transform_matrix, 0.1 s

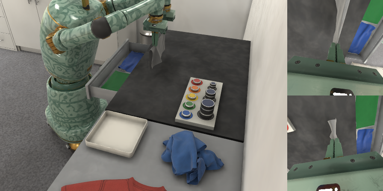R 618 -66 934, 0 -1 -100, -100 0 0, 2. L 617 90 933, 0 1 -100, -100 0 0, 2. Base. Camera 979 -1253 1553, -27 75 -61, 94 33 0
right matrix: 0.003 -1.000 -0.002 0.618 -1.000 -0.003 -0.007 -0.066 0.007 0.002 -1.000 0.934; gripper: 0.002
left matrix: 0.002 -1.000 0.000 0.617 -1.000 -0.002 0.009 0.090 -0.009 0.000 -1.000 0.933; gripper: 0.002
base: 0.000 0.000 0.000

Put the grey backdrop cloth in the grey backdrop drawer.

right matrix: 0.003 -1.000 -0.003 0.618 -1.000 -0.003 -0.007 -0.066 0.007 0.003 -1.000 0.934; gripper: 0.000
left matrix: 0.002 -1.000 -0.002 0.617 -1.000 -0.002 0.009 0.090 -0.009 0.002 -1.000 0.933; gripper: 0.000
base: -0.040 -0.035 0.001
